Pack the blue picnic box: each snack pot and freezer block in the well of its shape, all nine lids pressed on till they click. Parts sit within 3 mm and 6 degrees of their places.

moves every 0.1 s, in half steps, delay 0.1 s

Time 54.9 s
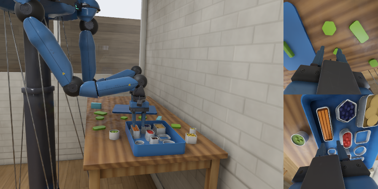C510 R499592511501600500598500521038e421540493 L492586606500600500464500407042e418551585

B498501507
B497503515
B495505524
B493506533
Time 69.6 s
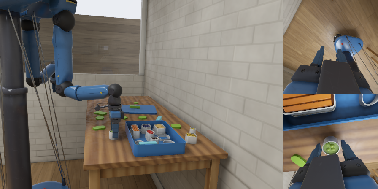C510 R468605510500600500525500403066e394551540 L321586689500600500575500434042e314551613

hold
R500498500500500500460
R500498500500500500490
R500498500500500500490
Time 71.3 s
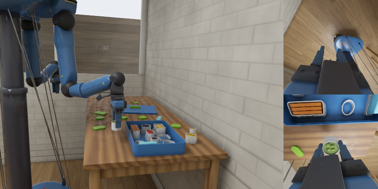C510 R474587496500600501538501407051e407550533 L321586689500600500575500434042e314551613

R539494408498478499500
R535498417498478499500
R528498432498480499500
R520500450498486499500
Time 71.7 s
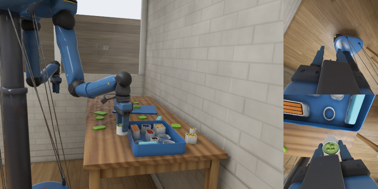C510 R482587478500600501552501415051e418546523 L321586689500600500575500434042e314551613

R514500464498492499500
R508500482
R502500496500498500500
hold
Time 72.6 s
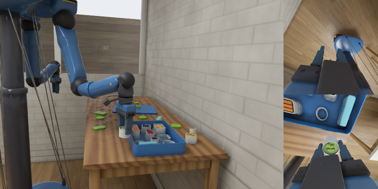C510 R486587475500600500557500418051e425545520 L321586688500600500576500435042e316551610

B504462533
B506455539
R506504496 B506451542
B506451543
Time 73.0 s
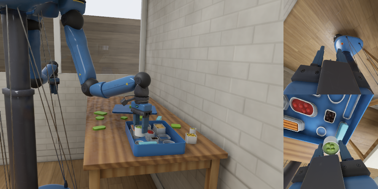C510 R509587481500600500565500424051e444545520 L322586675500600500582500443042e326551597

B506454542
B506460537
B504469529
B503479520
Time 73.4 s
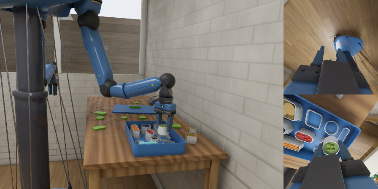C510 R534587490499600500574501433051e464545522 L326586661500600500588500453042e338551585

B501490509
hold
hold
hold
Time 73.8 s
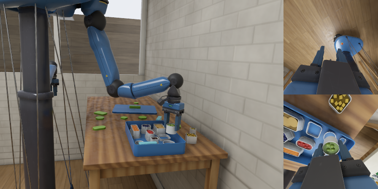C510 R539587493499600500576501435051e466545522 L326586658500600500589500455042e339551583

hold
hold
R499510497
R492514499
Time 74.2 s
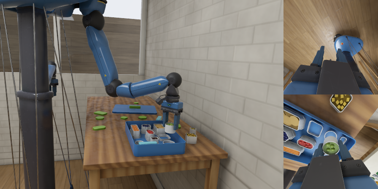C510 R539587493500600500576500435051e466545522 L326586658500600500589500455042e339551583

R491512500
R496506500
R498504499
R500504500
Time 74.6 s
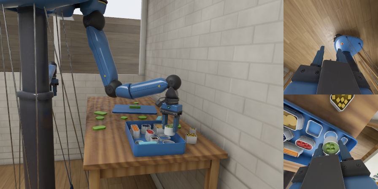C510 R537590493500600500576500435051e465545522 L326586658500600500589500455042e339551583

hold
hold
hold
hold
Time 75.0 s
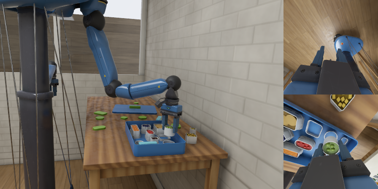C510 R538590493500600500576501435051e465545522 L326586658500600500589500455042e339551583

hold
hold
R500498500
hold
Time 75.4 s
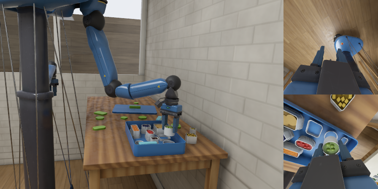C510 R537590493500600500576500435051e465545522 L326586658500600500589500455042e339551583

hold
R500524500
R500548500498502499500
R500552500
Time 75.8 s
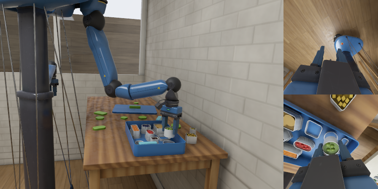C510 R537596493500600500575500434051e464546523 L326586658500600500589500455042e339551583

R502544501
R500534500
R500526500
R500514500
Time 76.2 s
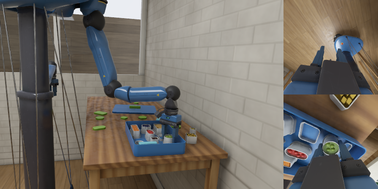C510 R538604493500600500575500434051e463546523 L326586658500600500589500455042e339551583

hold
hold
hold
R500502500500500500510
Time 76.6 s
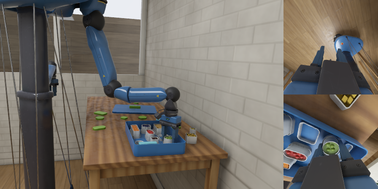C510 R538604493500600500575500434051e464546523 L326586658500600500589500455042e339551583

R500502500500500500507
hold
hold
hold
hold
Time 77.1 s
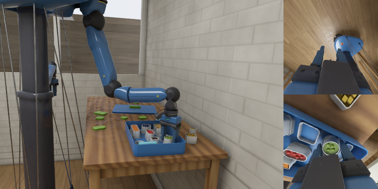C510 R538604493500600500575500434058e463546523 L326586658500600500589500455042e339551583

R500496500
R498476499
R498454504
R498444523500496500500
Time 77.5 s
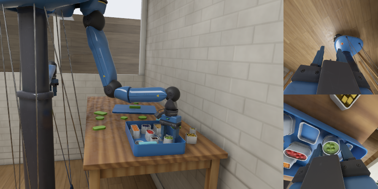C510 R538601493500600500575500434058e463546523 L326586658500600500589500455042e339551583

R498448549500492500480
R495470575502488501500
R494490592502484501500
R495500601500484500500
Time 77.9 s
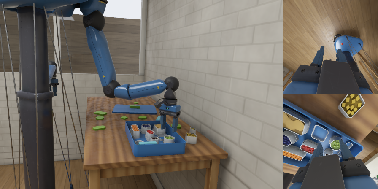C510 R537592506500600500580500439042e460547528 L326586658500600500589500455042e339551583

R494502602500484500500
R495500601502484501500
R494500598502484501500
R493500600500484500500
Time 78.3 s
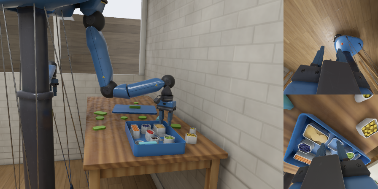C510 R535592528500600500586500450038e457548533 L326586658500600500589500455042e339551583

R493502600500484500500
R495500601502484501500
R495500599502484501500
R494502598502484501500
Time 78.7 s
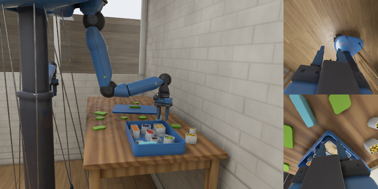C510 R534592550500600499592500461038e457548538 L326586658500600500589500455042e339551583

R493502593502486501500
R496502582503488499500
R498504569503490499500
R498508549500492500500
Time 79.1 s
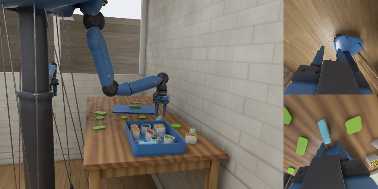C510 R532593569500600500596500470038e459547543 L326586658500600500589500455042e339551583

R498508530500494500500
R499506513
R501504503
R500502500
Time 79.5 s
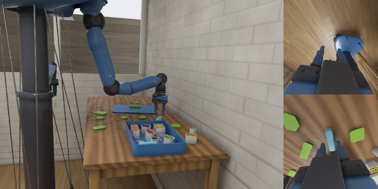C510 R532595575500600499596500474038e459547544 L326586658500600500589500455042e339551583

hold
hold
hold
R500520500
R500540500
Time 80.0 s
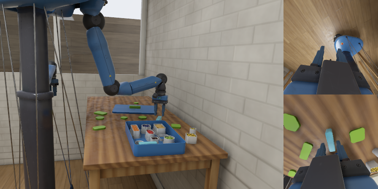C510 R532595575500600500596500474038e459547544 L326586658500600500589500455042e339551583

R499540497
R501528498
R500516500
hold
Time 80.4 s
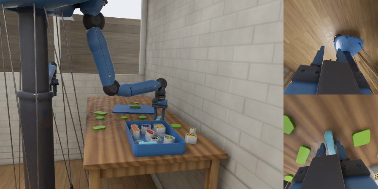C510 R532603575500600500596500474038e459547544 L326586658500600500589500455042e339551583

hold
R500498500502500501462
hold
R500498500500500500500
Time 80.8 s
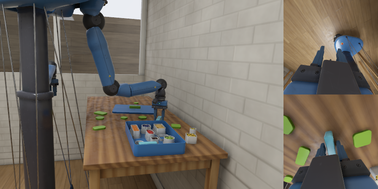C510 R532603575500600500596500474038e459547544 L326586658500600500589500455042e339551583

hold
hold
hold
hold
